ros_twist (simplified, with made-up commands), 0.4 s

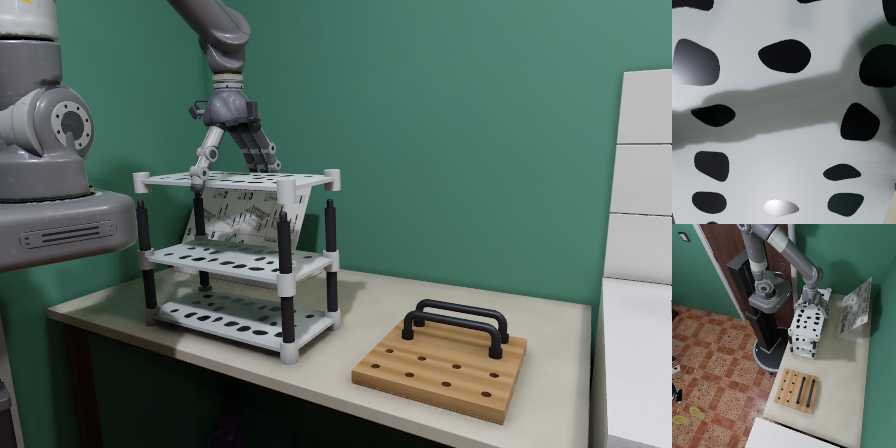R 399 23 320, 1 0 -100, 95 30 1, 152, tips 0 -104 169, 30 101 171, 0 101 172, -30 101 172. Camera -94 -797 410, 67 71 -20, 72 -69 -2

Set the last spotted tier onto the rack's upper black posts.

twist: {linear: {x: -0.020, y: -0.002, z: -0.013}, angular: {x: 0.01, y: 0.01, z: -0.02}}
gripper: {position: 0.152}
thumb: {thumb_x: 0.000, thumb_y: 0.000, thumb_z: 0.000}
index: {index_x: 0.000, index_y: 0.000, index_z: 0.000}
middle: {middle_x: 0.000, middle_y: 0.005, middle_z: -0.003}
ring: {ring_x: 0.000, ring_y: 0.000, ring_z: 0.000}
